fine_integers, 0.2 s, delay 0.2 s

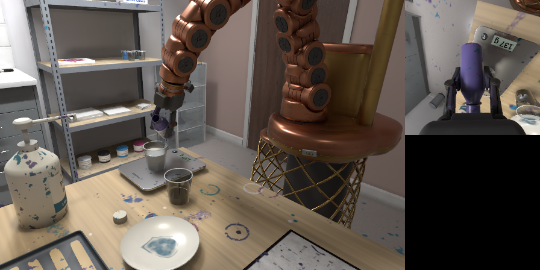R 553 -183 120, 7 -32 -94, -30 90 -33, 42. Camera 981 467 400, -63 -69 -36, -74 67 1
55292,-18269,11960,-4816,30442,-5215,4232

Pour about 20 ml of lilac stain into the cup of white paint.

55181,-18362,11629,-4999,30815,-5571,3671
